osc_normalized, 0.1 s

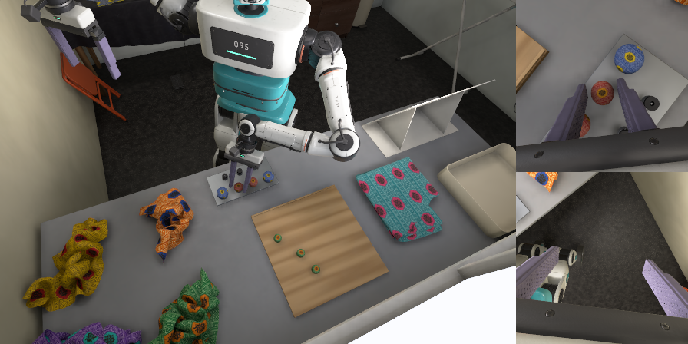R 385 -356 424, 0 0 -100, 0 -100 0, 128. L 402 85 37, 41 -1 -91, -2 -100 0, 45. Base. Camera 858 283 954, -50 -14 -85, -34 94 5

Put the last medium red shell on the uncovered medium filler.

[0.000, 0.000, 0.000, 0.000, 0.000, 0.000, -1.00, 0.000, 0.000, 0.000, 0.000, 0.000, 0.000, 0.29, 0.000, 0.000, 0.000]
